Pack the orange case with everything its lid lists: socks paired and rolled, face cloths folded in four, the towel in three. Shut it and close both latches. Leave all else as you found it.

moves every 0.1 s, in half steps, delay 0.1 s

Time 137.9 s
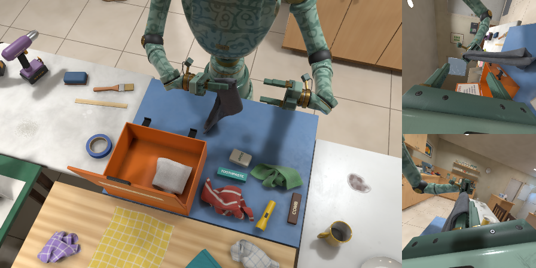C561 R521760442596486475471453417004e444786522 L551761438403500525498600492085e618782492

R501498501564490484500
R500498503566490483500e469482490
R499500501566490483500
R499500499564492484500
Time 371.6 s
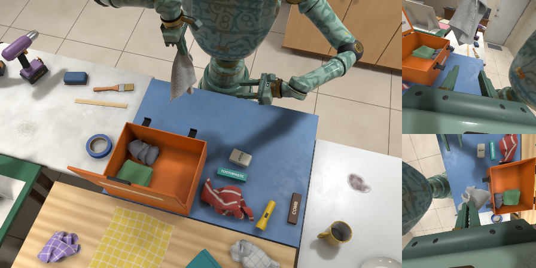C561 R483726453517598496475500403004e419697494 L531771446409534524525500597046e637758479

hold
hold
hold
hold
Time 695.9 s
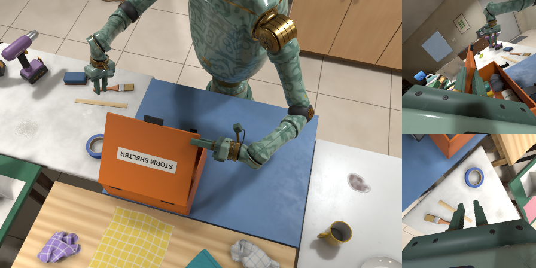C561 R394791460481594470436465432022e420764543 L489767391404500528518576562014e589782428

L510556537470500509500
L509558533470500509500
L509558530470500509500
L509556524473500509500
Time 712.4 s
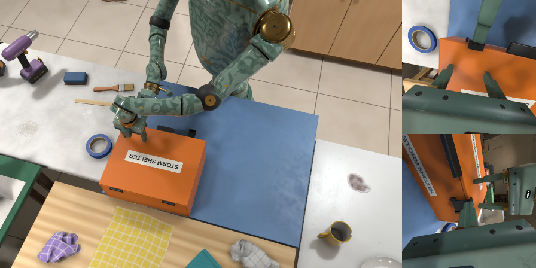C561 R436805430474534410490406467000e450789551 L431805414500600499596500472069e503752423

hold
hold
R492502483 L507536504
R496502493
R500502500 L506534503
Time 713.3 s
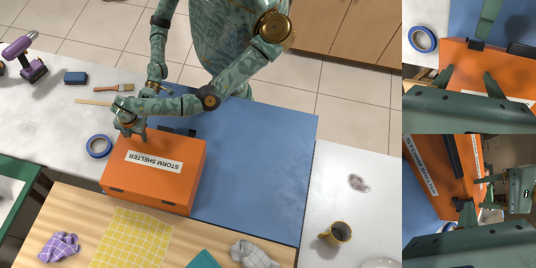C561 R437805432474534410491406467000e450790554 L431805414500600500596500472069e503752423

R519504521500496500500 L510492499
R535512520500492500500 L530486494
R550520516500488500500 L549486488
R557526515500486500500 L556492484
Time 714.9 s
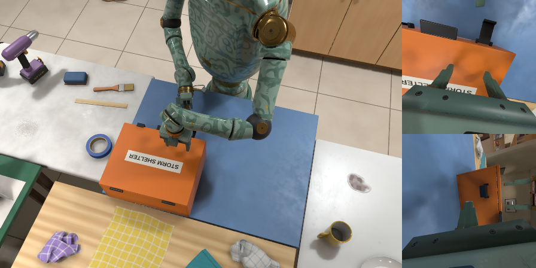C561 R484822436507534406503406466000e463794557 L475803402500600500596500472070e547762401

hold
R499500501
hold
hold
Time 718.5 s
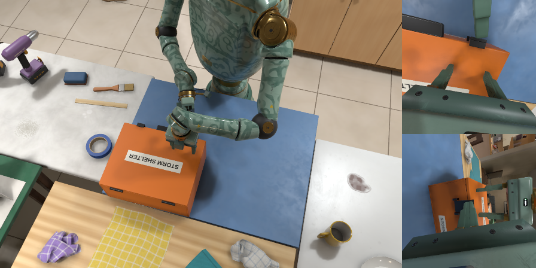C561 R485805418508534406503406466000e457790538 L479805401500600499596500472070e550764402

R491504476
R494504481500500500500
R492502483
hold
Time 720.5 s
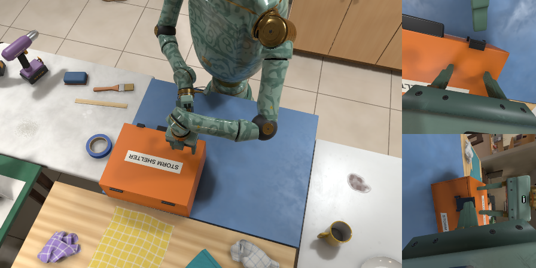C561 R484804421508534406503406466000e456790541 L479805401500600500596500472069e550764401

R493494531500500500520 L501474504500500500505
R481490547 L503454500
R469486561500500500534 L504438496500500500510
R464484567 L507432496
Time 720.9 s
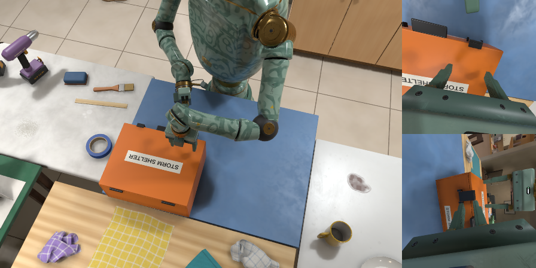C561 R481802430508534406503406466035e453790548 L480798401500600500596500472079e550760399

R461484566500500500519 L509432497
R455484563 L509436497
R447484557500500500520 L509440495e501462483
R444484555 L510444493
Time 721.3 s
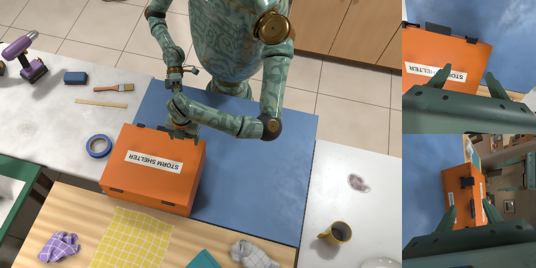C561 R471799445508534406503406466074e444786563 L481783400500600500596500472080e550749393

R449484550 L509450495
R471488530 L506470497
R493496510 L503490500
hold
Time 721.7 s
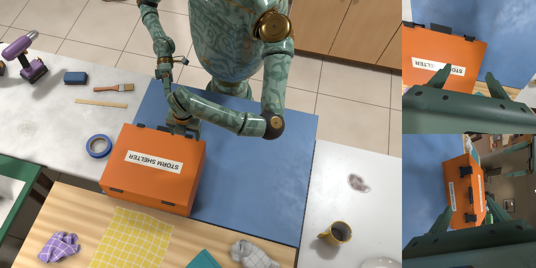C561 R463796453508534406503406466080e436779574 L483774399500600500596500473080e551742390

hold
L500500500
hold
R500500500
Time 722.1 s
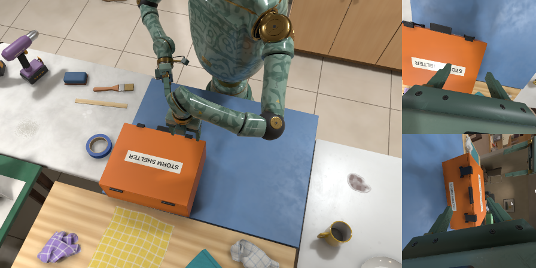C561 R463796453508534406503406466080e436779574 L483774399500600500596500473080e551741390

hold
hold
hold
hold
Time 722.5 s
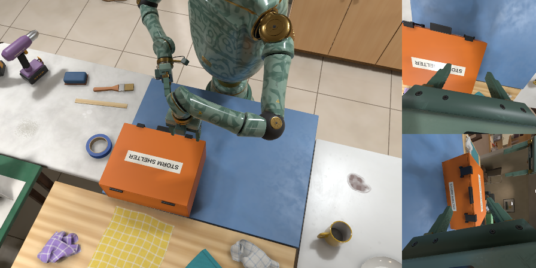C561 R463796453508534406503406466080e436779574 L483774399500600500596500473080e551741390

done
